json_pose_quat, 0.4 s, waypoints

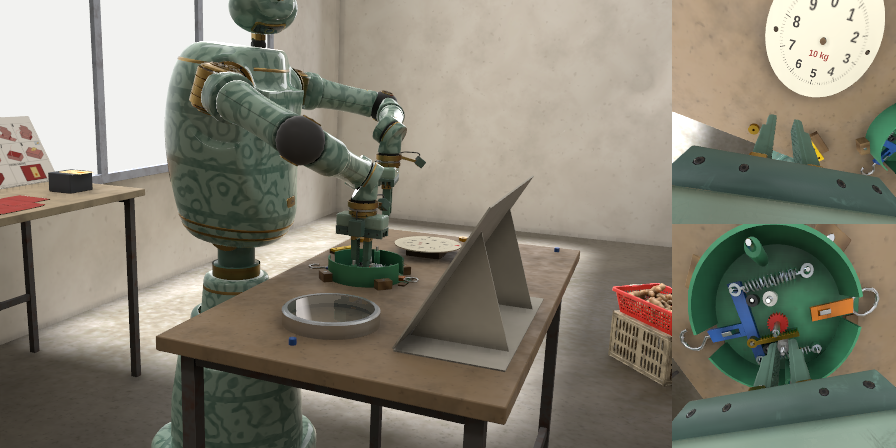R 371 -152 34, -1 0 -100, 99 -16 -1, 14. L 367 174 106, 0 1 -100, 6 -100 -1, 22. Base. Camera 707 -1672 458, -25 95 -21, 97 26 2
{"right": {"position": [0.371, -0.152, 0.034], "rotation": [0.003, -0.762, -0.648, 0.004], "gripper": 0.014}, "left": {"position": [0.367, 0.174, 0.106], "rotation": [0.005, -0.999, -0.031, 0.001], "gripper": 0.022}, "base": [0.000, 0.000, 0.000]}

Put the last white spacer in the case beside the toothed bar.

{"right": {"position": [0.371, -0.152, 0.030], "gripper": 0.009}, "left": {"position": [0.366, 0.174, 0.106]}}
